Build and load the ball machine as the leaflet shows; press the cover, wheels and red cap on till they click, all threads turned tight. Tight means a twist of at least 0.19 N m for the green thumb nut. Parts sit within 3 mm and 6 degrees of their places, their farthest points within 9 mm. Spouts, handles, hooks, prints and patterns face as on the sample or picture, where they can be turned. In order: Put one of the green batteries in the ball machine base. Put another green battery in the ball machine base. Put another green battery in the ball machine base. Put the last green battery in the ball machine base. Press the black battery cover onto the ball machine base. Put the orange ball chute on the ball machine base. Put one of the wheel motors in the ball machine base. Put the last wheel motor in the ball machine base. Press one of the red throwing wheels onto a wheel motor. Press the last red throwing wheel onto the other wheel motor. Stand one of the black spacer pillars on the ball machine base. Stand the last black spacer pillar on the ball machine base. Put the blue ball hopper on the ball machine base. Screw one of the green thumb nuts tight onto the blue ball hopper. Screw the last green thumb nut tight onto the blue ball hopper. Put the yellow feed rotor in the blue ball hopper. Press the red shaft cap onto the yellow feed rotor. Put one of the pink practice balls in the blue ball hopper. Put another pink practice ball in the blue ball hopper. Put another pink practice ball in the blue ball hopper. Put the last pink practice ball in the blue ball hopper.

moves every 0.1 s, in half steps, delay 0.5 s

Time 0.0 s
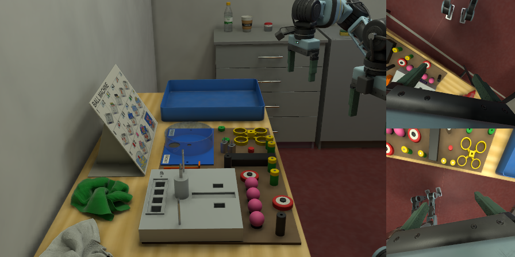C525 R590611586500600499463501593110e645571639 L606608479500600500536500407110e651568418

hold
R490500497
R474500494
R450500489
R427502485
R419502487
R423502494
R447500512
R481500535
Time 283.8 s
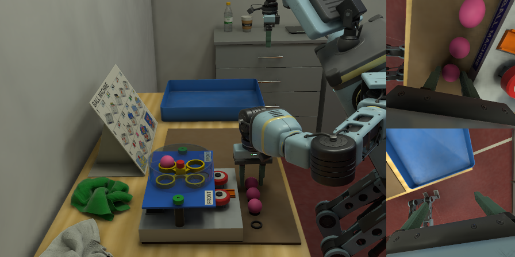C525 R581613709500600499515501599110e658571712 L542676521500600500400500498046e577615451

hold
hold
hold
hold
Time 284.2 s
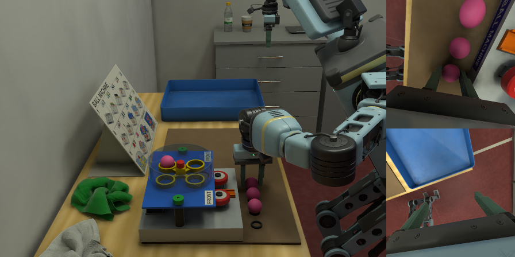C525 R581613709500600499515501599110e658571712 L543676521500600500400500498042e577615451

L500500500500500500497
L500500500500500500496
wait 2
L498484499
L496466498500502500500
L487446494500504500500
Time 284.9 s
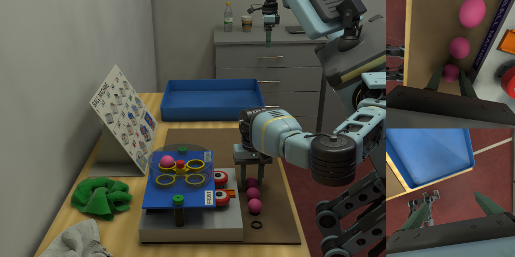C525 R581613709500600499515501599110e658571712 L543676520500600500400500498038e577615451

L477432487500508500500
L465420481500514500500
Re502500501 L456414476500516500500e495466506
L449412473500518500500
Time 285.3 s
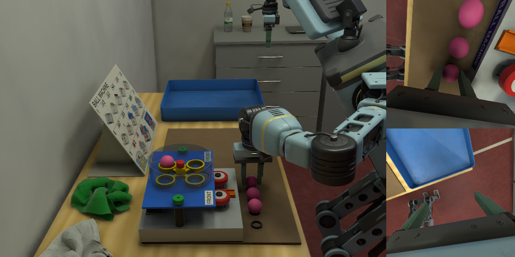C525 R581613709500600499515501599110e658571712 L542672520500600500400500498036e577614451

L443414470500520500500
L442418469500522500500
L440420468500522500500
L434434466498524499500
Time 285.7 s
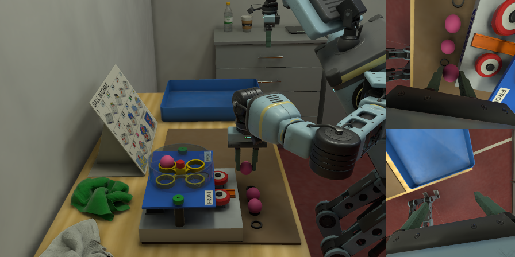C525 R581613709500600499515501599110e658571712 L535656517500600500400500507036e577609451

L427450462500526500500
L419470456499530502500e474482530
L410486452499532502500e468482538
L406498450499534502500e459488547
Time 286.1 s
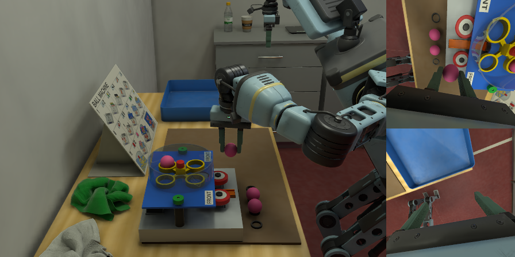C525 R581613709500600499515501599110e658571712 L522637510500600501403500523036e573603455

L406504452499534502500e460488554
L413506455499530502500
L424508461499526502500
L440520468496522503500
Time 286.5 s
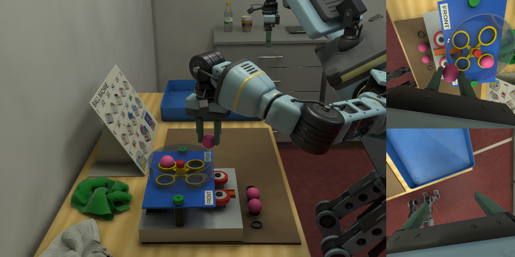C525 R581613709500600499515501599110e658571712 L504630501501600501410500544036e567599463

L456532476496516503500
L472542484499510502500
L488550492
L495548497
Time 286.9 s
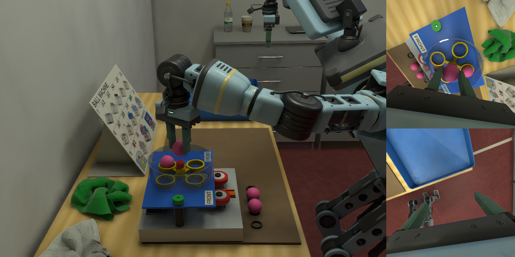C525 R581613709500600499515501599110e658571712 L486630492501600501422500563036e558596476

L498540499
L500526500
L500514500
hold
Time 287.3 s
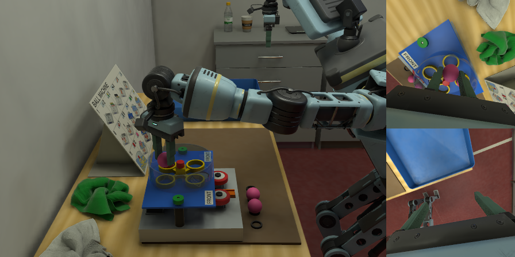C525 R581613709500600499515501599110e658571712 L479639489500600501428500569036e554599482

L500502500
hold
hold
hold
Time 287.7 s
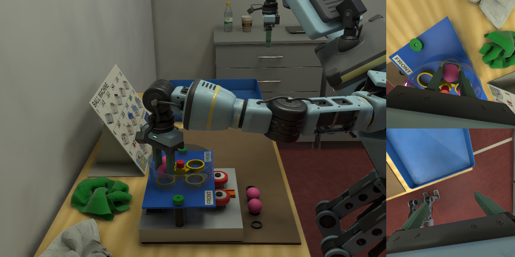C525 R581613709500600499515501599110e658571712 L479645489500600500428500569036e555603480

hold
L500502500
L500504500
L500508500
L500510500
L500512500
L500512500
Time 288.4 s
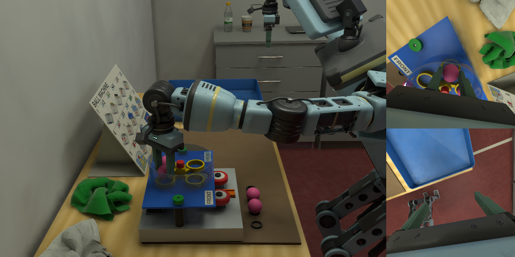C525 R581613709500600499515501599110e658571712 L479645489500600500428500569036e555603480

L500512500
L500508500
L500504500
hold
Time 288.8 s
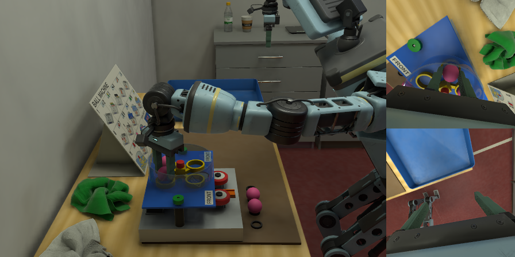C525 R581613709500600499515501599110e658571712 L479647489500600500428500569036e555604480

hold
L500500500500500500510
hold
hold
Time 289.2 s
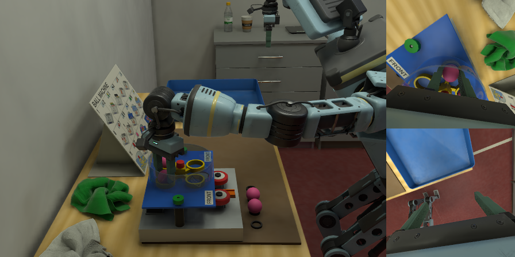C525 R581613709500600499515501599110e658571712 L479649489500600500428500569036e555605479

L500490500
L500476500497500501500
L502458501
L508444502500500500507
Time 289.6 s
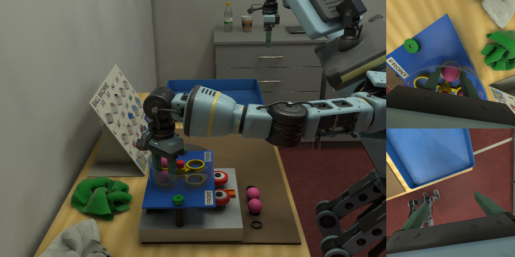C525 R581613709500600499515501599110e658571712 L479649489500600500428500569046e555605479

L523444502e513470482
L544456501
L565472503
L582486504
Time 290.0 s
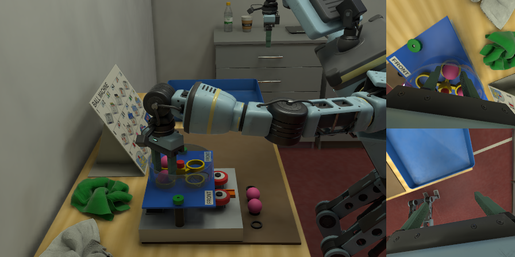C525 R581613709500600499515501599110e658571712 L479644489500600499428500569046e555603480

L595496506
L601500507
L601502507e565512436
L599508506e563510444
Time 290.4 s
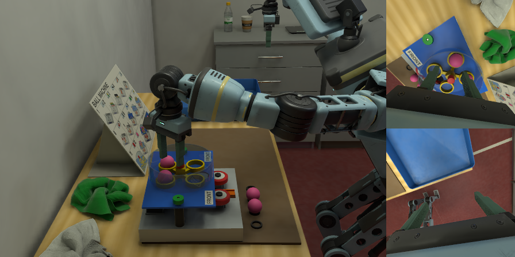C525 R581613709500600499515501599110e658571712 L488634489499600499428500569053e561599471

L592520507e559512453
L581538506
L572558504
L564572505
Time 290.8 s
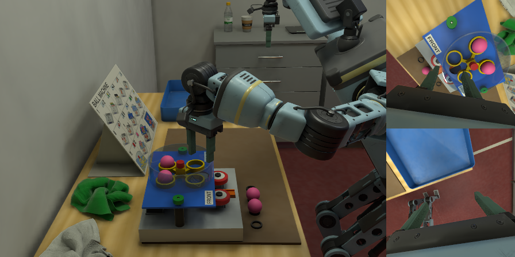C525 R581613709500600499515501599110e658571712 L509634490499600499428500569053e574602454

L558578504
L554578504
L543570503
L530556501
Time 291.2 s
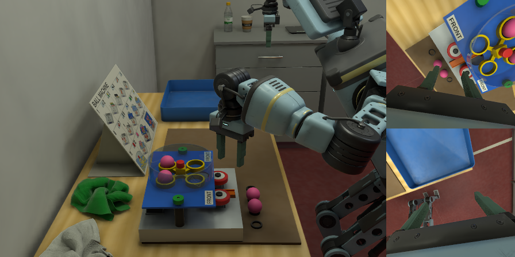C525 R581613709500600499515501599110e658571712 L527642491499600500428500569053e586606445

L517536502
L508518502
L502506501
hold
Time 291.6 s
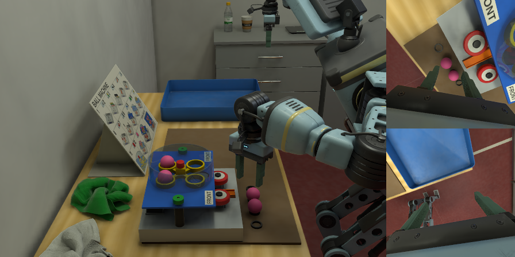C525 R581613709500600499515501599110e658571712 L539658491500600500428500569053e596611440

hold
hold
L500500500
hold
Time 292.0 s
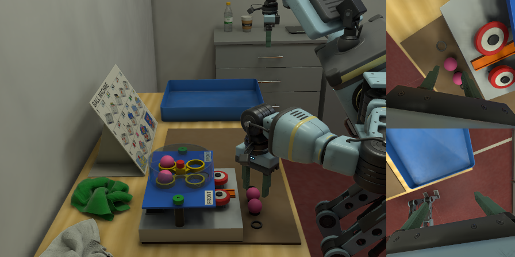C525 R581613709500600499515501599110e658571712 L541663492500600500428500569053e598612439

hold
L500512500
L500524500
L501536498
L498542499
L500542500
L500536500
L500524500
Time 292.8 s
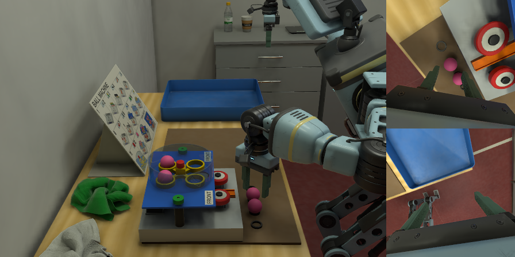C525 R581613709500600499515501599110e658571712 L541665492500600500428500569053e598613439

L500512500
L500504500
hold
L500500500500500500497
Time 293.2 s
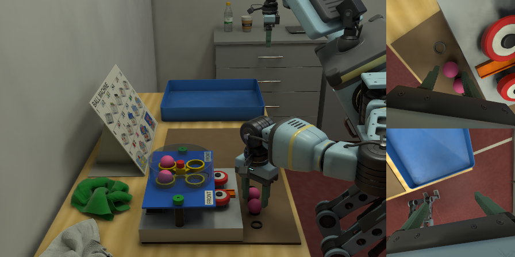C525 R581613709500600499515501599110e658571712 L541673492500600500428500569053e598614439

L500500500500500500496
hold
L500500500500500500497
hold
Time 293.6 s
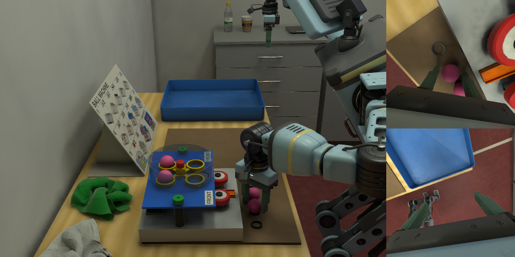C525 R581613709500600499515501599110e658571712 L541676492500600500428500569053e598615439

L500500500500500500497
hold
L500500500500500500497
hold
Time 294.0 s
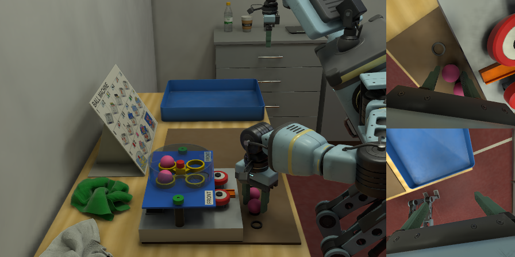C525 R581613709500600499515501599110e658571712 L541676492500600500428500569046e598615439

L500500500500500500497
hold
hold
hold
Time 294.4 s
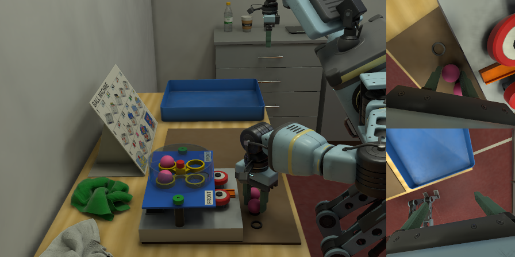C525 R581613709500600499515501599110e658571712 L541676492500600500428500569041e598615439

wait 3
L497486501
L495468502
L488446505e490484502
L479430507
L465416512
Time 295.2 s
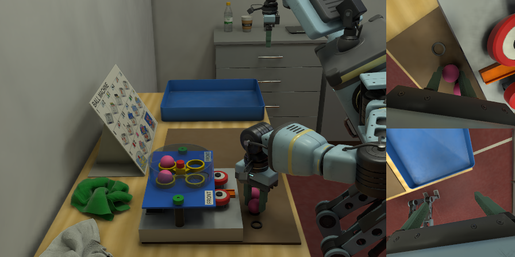C525 R581613709500600499515501599110e658571712 L541676492500600500428500569038e598615439

L456412517
L450408520
L449410522
L447412523e445464540
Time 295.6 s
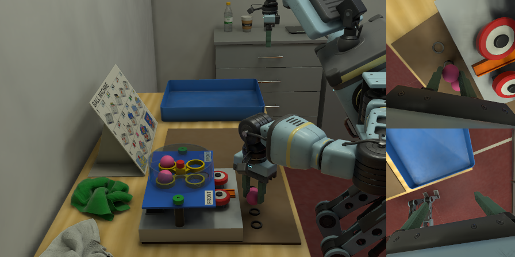C525 R581613709500600499515501599110e658571712 L538665492500600500428499569038e595612440

L442420523e446460543
L434436526
L424456528
L419480529
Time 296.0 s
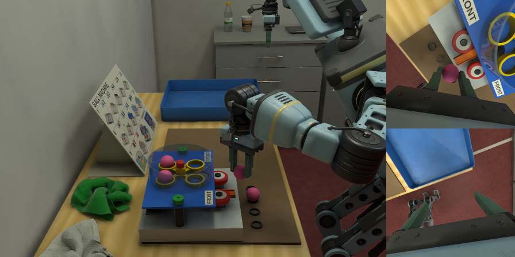C525 R581613709500600499515501599110e658571712 L528645497500600500428500569038e584607446

L421500530
L439520524
L459534516
L479546507
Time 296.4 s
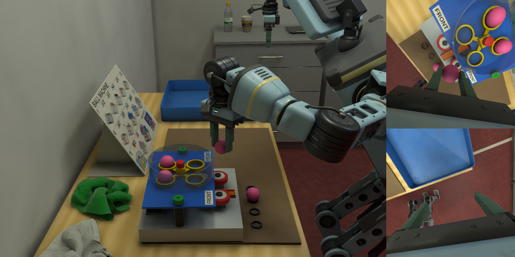C525 R581613709500600499515501599110e658571712 L514631503500600500428500569038e572600457

L490550502e499516497
L498546499e504514491
L501536498e504512493
L501522498
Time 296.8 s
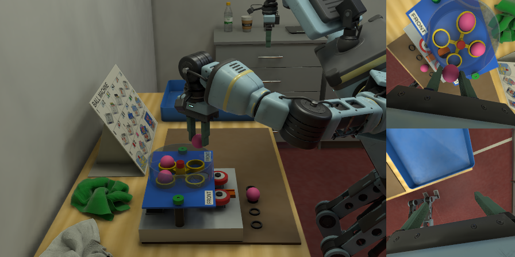C525 R581613709500600499515501599110e658571712 L501634508500600500428500569038e563600467

L500510500
L500504500
L500502500
hold
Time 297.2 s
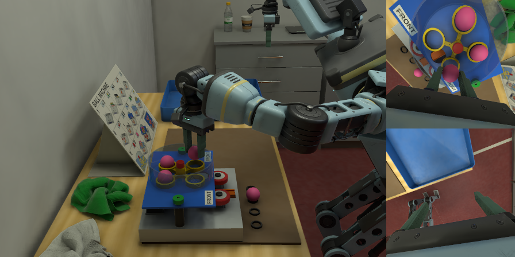C525 R581613709500600499515501599110e658571712 L500644508500600500428500569038e563603467

hold
hold
hold
L499502502
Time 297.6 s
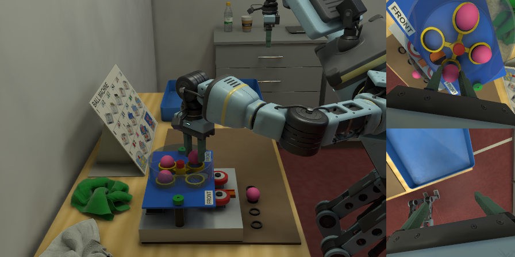C525 R581613709500600499515501599110e658571712 L500645508500600500428500569038e563604466

L499506502
L500510500
L501512498
L501512498
L500510500
L500510500
L500508500
hold
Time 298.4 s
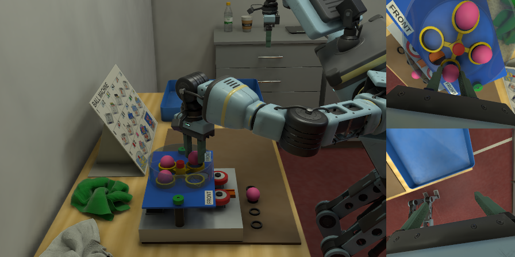C525 R581613709500600499515501599110e658571712 L499646509500600500428500569038e563605466

hold
hold
L500500500500500500508
hold
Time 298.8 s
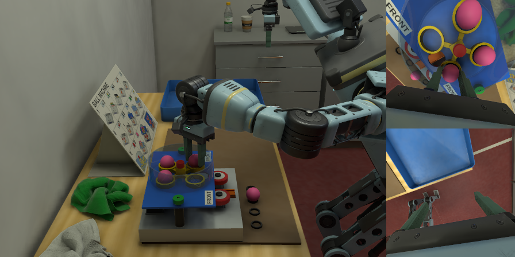C525 R581613709500600499515501599110e658571712 L500649508500600500428500569038e563606466

hold
hold
L500494500
L500480500
L502462501500498500500
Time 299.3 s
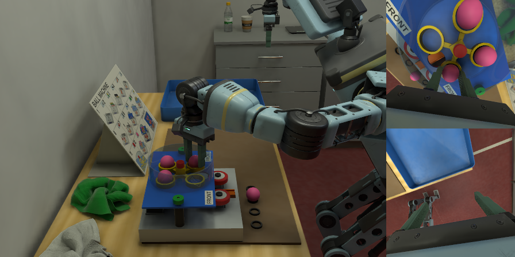C525 R581613709500600499515501599110e658571712 L500649508500600500428500569046e563606466

L506446501
L518444500500492500500
L534452499500484500500
L548468497500478500500e524486474
L559482498500472500500e533492465
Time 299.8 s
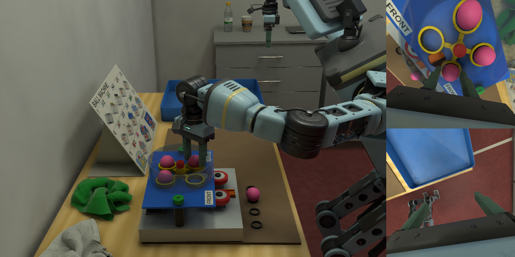C525 R581613709500600499515501599110e658571712 L500646508500600500428500569046e563604466

L568498497501468498500e537500460
L570510498501466498500
L568524497501468498500
L563542498500470500500
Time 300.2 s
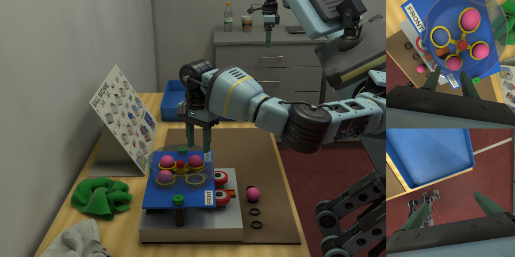C525 R581613709500600499515501599110e658571712 L505635508499600500422500563046e566601463

L561558498500470500500
L559570498501472498500
L555574496501474498500
L553574497501474498500
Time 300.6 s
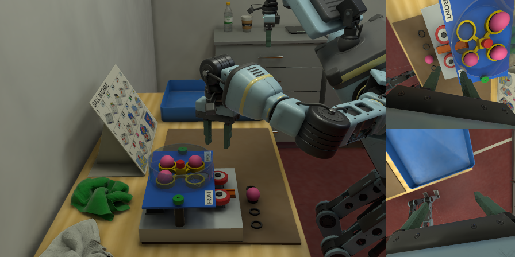C525 R581613709500600499515501599110e658571712 L519635507499600500409499542046e574602454

L543566499500478500500
L531552500500486500500
L518534500500492500500
L509518500
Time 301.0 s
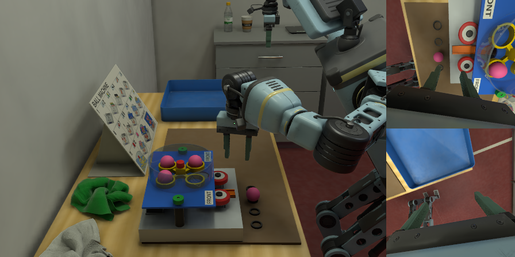C525 R581613709500600499515501599110e658571712 L533649507499600500402499522046e583608447

L502508501500498500500
hold
hold
hold
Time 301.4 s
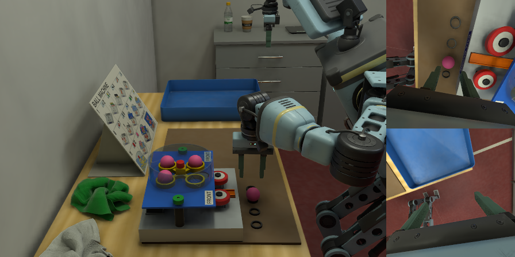C525 R581613709500600499515501599110e658571712 L541661506500600500400500508046e588612444

hold
hold
L500510500
L501524498501500498500
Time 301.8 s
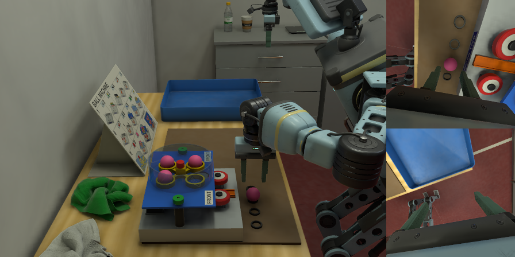C525 R581613709500600499515501599110e658571712 L542663506500600500400500506046e588612444

L501536498e500500500
L500542500e500504500
L500540500
L502536501
L500524500
L500514500
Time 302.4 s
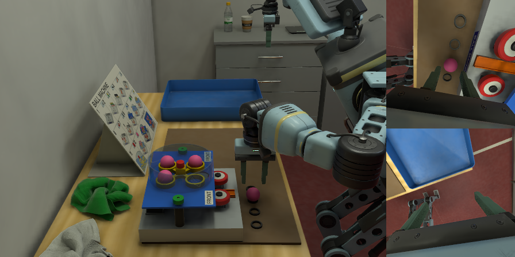C525 R581613709500600499515501599110e658571712 L542667506501600500400501506046e588612444

hold
hold
L500498500500500500497
L500500500500500500496
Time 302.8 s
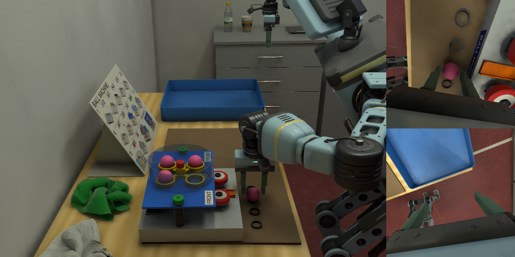C525 R581613709500600499515501599110e658571712 L542675506501600500400501506046e588614444

hold
L500500500500500500497
hold
hold
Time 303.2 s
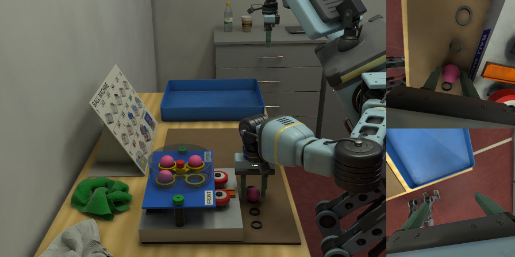C525 R581613709500600499515501599110e658571712 L542676506500600501400500506046e588615444

hold
hold
hold
L500500500500500500497
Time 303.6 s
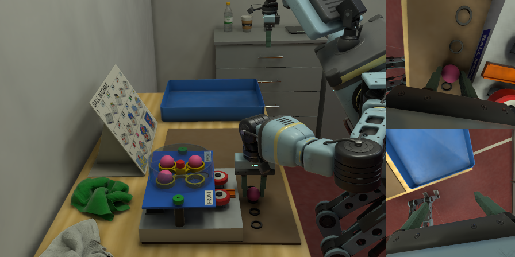C525 R581613709500600499515501599110e658571712 L542676506500600501400500506040e588615444

L500500500500500500496
L500500500500500500509
L500500500500500500497
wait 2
L500500500500500500496
L500500500500500500509
L500500500500500500497
L500500500500500500496
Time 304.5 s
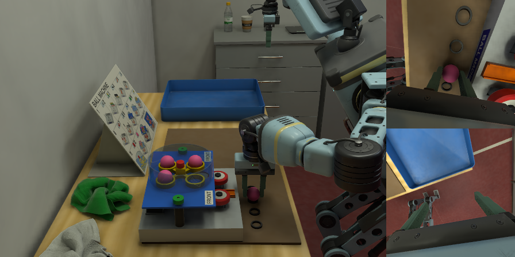C525 R581613709500600499515501599110e658571712 L542676506500600501400500506036e588615444

L500500500500500500509
L500500500500500500497
hold
L500500500500500500509
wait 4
L500500500500500500509
hold
hold
L498486499
L493466496500498500500
L483444494500492500500
L474428490500488500500
L463416484500482500500
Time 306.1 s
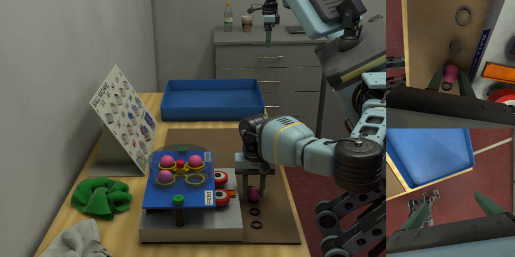C525 R581613709500600499515501599110e658571712 L542676506500600501400500506035e588615444

L456410481500478500500e481470511
L451406478500476500500
L449408477498476499500
L445416476498474499500
